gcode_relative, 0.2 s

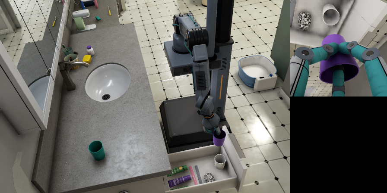R 22 571 305, -25 7 -97, -97 5 26, 1, tips 0 -8 146, 7 4 146, -8 4 146. Camera 364 1446 1486, 1 -73 -68, -98 11 -13

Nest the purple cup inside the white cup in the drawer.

G91 G1 X-3.1 Y1.6 Z-48.4 A0.0 B0.0 C0.2 S0.0
